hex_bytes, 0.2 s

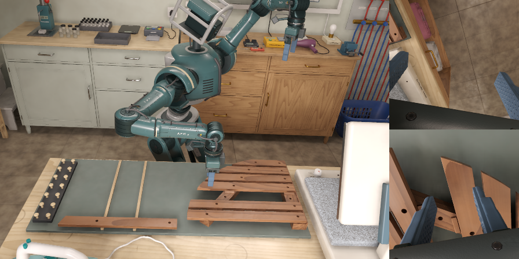R 104 853 971, 0 100 0, -2 0 100, 47. L 430 501 1388, 0 100 0, 48 0 88, 110. Base. Camera 952, 3 55 84, 100 -5 0

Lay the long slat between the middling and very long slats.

A066F380780080080091C800800800800800800000800800800
